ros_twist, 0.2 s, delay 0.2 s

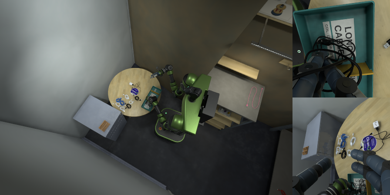R 494 -298 415, 70 46 -55, -1 -76 -66, 30, tips 0 -24 145, 12 23 146, -12 23 146. L 443 -84 97, 0 0 -100, 95 -31 0, 0, tips 0 -24 142, 12 -32 158, -12 -25 158. Base. Camera 243 548 1984, 13 -34 -93, -93 -38 1

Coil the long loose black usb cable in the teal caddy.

right_twist: {linear: {x: 0.000, y: 0.000, z: 0.000}, angular: {x: 0.00, y: 0.00, z: 0.00}}
right_gripper: {position: 0.030}
right_thumb: {thumb_x: 0.000, thumb_y: 0.000, thumb_z: 0.000}
right_index: {index_x: 0.000, index_y: 0.000, index_z: 0.000}
right_middle: {middle_x: 0.000, middle_y: 0.000, middle_z: 0.000}
left_twist: {linear: {x: 0.000, y: 0.000, z: 0.000}, angular: {x: 0.00, y: 0.00, z: 0.00}}
left_gripper: {position: 0.093}
left_thumb: {thumb_x: 0.000, thumb_y: 0.322, thumb_z: 0.005}
left_index: {index_x: 0.000, index_y: -0.193, index_z: -0.044}
left_middle: {middle_x: 0.000, middle_y: -0.175, middle_z: -0.046}
cmd_vel: {linear: {x: 0.000, y: 0.000}, angular: {z: 0.00}}
